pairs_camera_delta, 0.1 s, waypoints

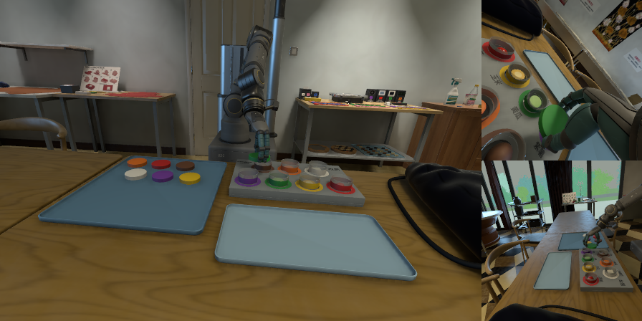R 51 -16 622, -4 95 30, 14 30 -94, 54, tips 13 5 105, 20 71 105, 5 71 105. Base. Camera 299, 4 -93 -36

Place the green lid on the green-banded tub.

position x=+44 y=+12 z=-21 rotation rx=-1.0 ry=-5.5 rz=-2.3 grip=-14 thumb thumb_x=+0 thumb_y=+9 thumb_z=+0 index index_x=+0 index_y=-5 index_z=+0 middle middle_x=+0 middle_y=-4 middle_z=+0 | base forward=+0 left=+0 turn_left=+0.0
